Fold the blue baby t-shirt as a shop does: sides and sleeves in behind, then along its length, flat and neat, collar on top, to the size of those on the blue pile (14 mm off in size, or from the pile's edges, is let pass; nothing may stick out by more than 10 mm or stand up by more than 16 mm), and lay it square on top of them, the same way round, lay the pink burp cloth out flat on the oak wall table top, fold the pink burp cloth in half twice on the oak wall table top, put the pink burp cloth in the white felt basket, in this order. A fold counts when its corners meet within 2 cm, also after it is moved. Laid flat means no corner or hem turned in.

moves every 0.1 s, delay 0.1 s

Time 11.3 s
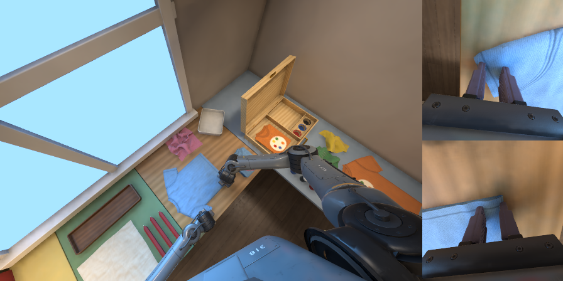C567 R520737282500600500570500428025e587630289 L494737231500600500430500571025e436648170 E475567

R500502500
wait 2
R500502500500500500497 L500502500500500500497
L499502501
R499501501500500500495 L499502501500500500494
hold
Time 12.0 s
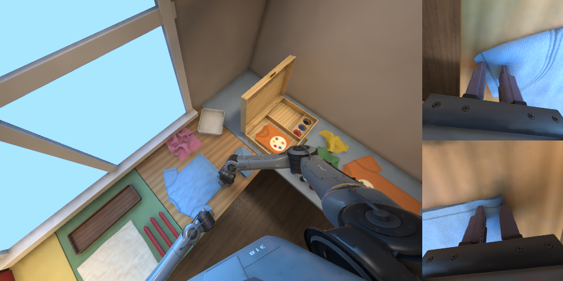C567 R520737282500600501570500428020e587630289 L494737231500600500430500571023e437648170 E475567

R499501501499500500497 L498502501500500500497
R499502501
R499502501500500500496 L498502502501500500497
L497502502
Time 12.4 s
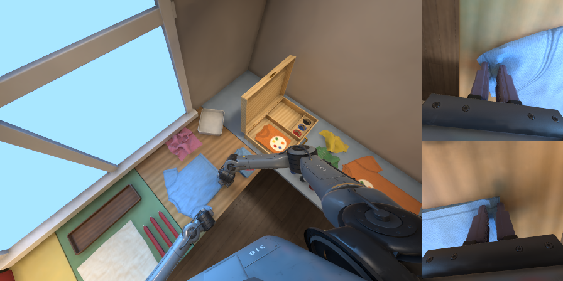C567 R520737283500600500570500428013e586630289 L493737231500600500430501571014e437648170 E475567

R499502501500500500497 L497502501500499501496
L497502502
R499501501500500500497 L498502501500500500497
L497502502
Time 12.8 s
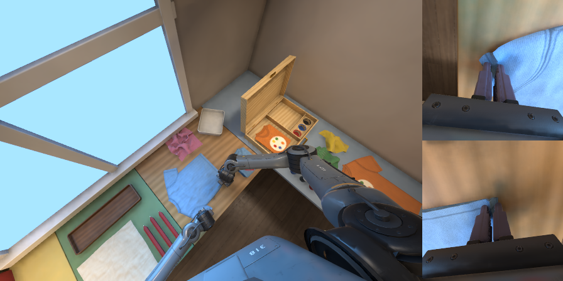C567 R519737283500600500570500428005e586630289 L493737232500600500430500571005e437648170 E475567

R499502501 L497502501500500500497
L497503501
R498501502 L497503501
L497502502
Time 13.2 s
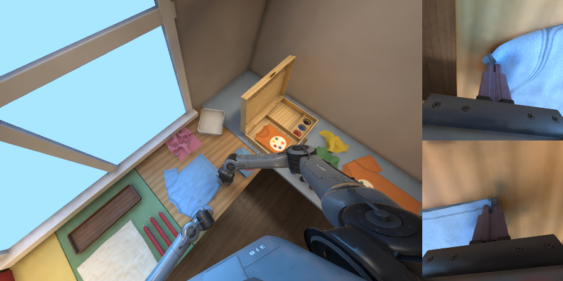C567 R519737283500600500570500429005e586630289 L493737232501600500430501571002e437648170 E475567

R498502502
hold
L497502501
hold
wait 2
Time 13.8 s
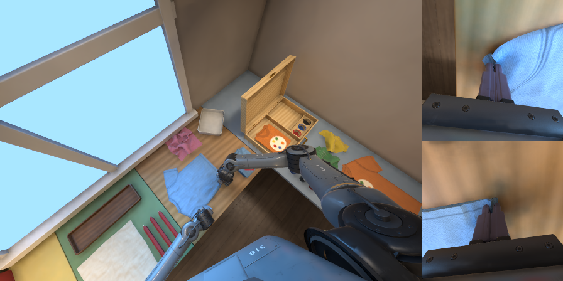C567 R519737283500600500570500429005e586630289 L493737232501600500430501571002e437648170 E475567

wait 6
Le506500494
Le512501488
Le514501488
Le514500489
